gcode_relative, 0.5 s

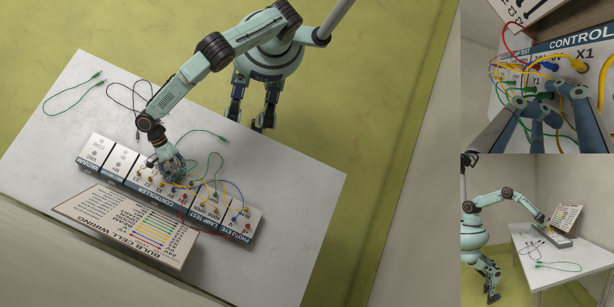R 581 -322 90, 64 52 -57, -45 -35 -82, 33, tips 0 28 103, 20 12 146, -20 11 146. Base. Camera 933 -253 1531, -31 8 -95, -9 99 11

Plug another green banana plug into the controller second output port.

G91 G1 X-1.0 Y1.0 Z4.2 A1.1 B-2.7 C-19.9 S33.9
